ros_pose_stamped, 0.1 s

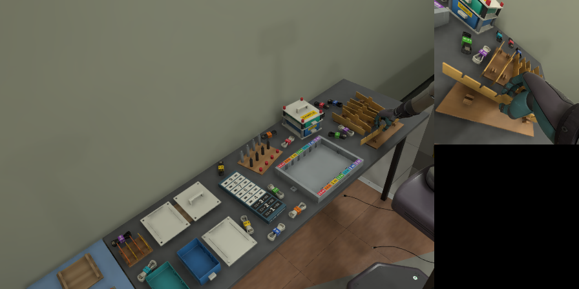R 589 -370 45, 7 0 -100, 100 2 7, 20, tips 15 29 125, 24 64 125, 6 64 125, -10 40 66, -22 39 60. Base. Camera -275 962 1298, 68 -31 -66, -50 -86 -12
pose: {position: {x: 0.5888, y: -0.3701, z: 0.0453}, orientation: {x: 0.701, y: 0.712, z: 0.024, w: 0.027}}
gripper: {position: 0.0197}
thumb: {thumb_x: 0.0147, thumb_y: 0.0294, thumb_z: 0.1245}
index: {index_x: 0.0239, index_y: 0.0644, index_z: 0.1250}
middle: {middle_x: 0.0060, middle_y: 0.0638, middle_z: 0.1250}
ring: {ring_x: -0.0101, ring_y: 0.0402, ring_z: 0.0660}
little: {little_x: -0.0216, little_y: 0.0388, little_z: 0.0596}
base: {forward: 0.0000, left: 0.0000, turn_left: 0.000}

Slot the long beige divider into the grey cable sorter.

pose: {position: {x: 0.5887, y: -0.3700, z: 0.0448}, orientation: {x: 0.701, y: 0.712, z: 0.024, w: 0.027}}
gripper: {position: 0.0178}
thumb: {thumb_x: 0.0148, thumb_y: 0.0324, thumb_z: 0.1245}
index: {index_x: 0.0239, index_y: 0.0624, index_z: 0.1250}
middle: {middle_x: 0.0060, middle_y: 0.0619, middle_z: 0.1251}
ring: {ring_x: -0.0102, ring_y: 0.0404, ring_z: 0.0653}
little: {little_x: -0.0214, little_y: 0.0388, little_z: 0.0597}
